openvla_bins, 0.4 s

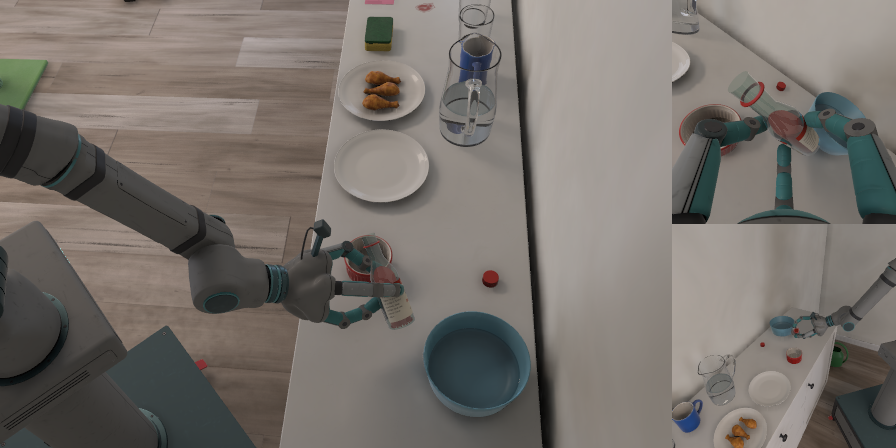R 74 108 1097, 88 8 47, 18 85 -49, 50, tips 0 -33 177, 37 21 179, -25 15 177. Camera 1868, -7 -58 -81

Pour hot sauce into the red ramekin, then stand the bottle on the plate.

141 123 141 95 96 101 48 128 128 128 128 128 128 128 128 128
